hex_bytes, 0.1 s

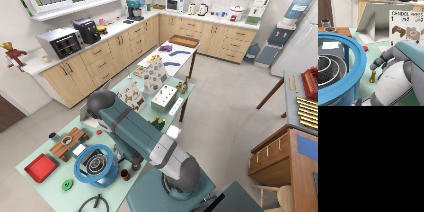R -272 827 298, -51 84 -19, -39 -2 92, 46, tips 15 5 124, 15 89 126, 6 43 74. Base. Camera 1063, 0 76 66, 100 0 0

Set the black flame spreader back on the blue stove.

72077485E7CF84A83C848800800800800800800800800800800800800
